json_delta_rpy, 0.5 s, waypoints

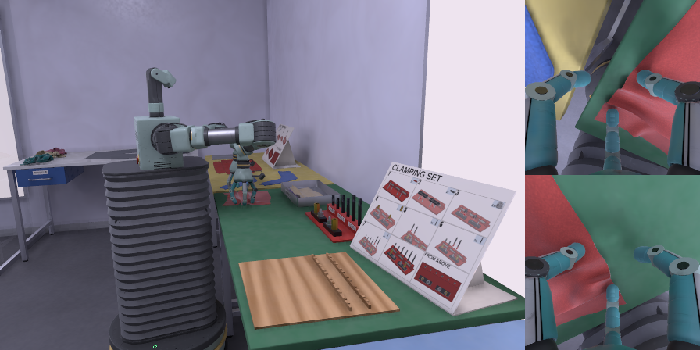R 358 -137 22, -7 -11 -99, -95 -30 10, 66, tips 0 -46 148, 32 19 146, -35 20 147. L 409 114 22, -1 13 -99, 75 -66 -9, 62, tips 0 41 147, 34 -19 147, -33 -19 146. Base. Camera -124 -1737 486, 33 92 -20, 94 -34 -3

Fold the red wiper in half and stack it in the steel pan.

{"right": {"position": {"x": 3.6, "y": 0.1, "z": 10.8}, "rotation": {"roll": 0.3, "pitch": 1.5, "yaw": 0.5}, "grip": 0.39, "thumb": {"thumb_x": 0.0, "thumb_y": 9.0, "thumb_z": -1.6}, "index": {"index_x": -4.0, "index_y": -2.0, "index_z": 0.0}, "middle": {"middle_x": 6.0, "middle_y": -3.3, "middle_z": -0.7}}, "left": {"position": {"x": 2.9, "y": -3.1, "z": 11.7}, "rotation": {"roll": 0.3, "pitch": 1.6, "yaw": 0.1}, "grip": 0.50, "thumb": {"thumb_x": 0.0, "thumb_y": 1.2, "thumb_z": 0.0}, "index": {"index_x": 2.8, "index_y": -1.5, "index_z": 0.1}, "middle": {"middle_x": -3.7, "middle_y": -2.5, "middle_z": 0.1}}}
